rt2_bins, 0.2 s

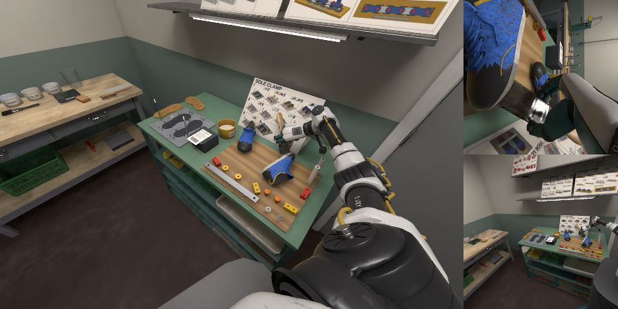R 503 -601 107, 58 -21 -79, 37 93 2, 45, tips 16 15 125, 24 75 125, 6 76 125, -10 43 56, -22 42 51. Base. Head -30 45. Camera 65 -48 670, 61 -35 -71, -50 -87 0

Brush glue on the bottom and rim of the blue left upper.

0 125 131 139 128 128 128 175 128 128 128 128 128 128 128 128 128 128 128 128 128 128 128 128 128 128 128 128
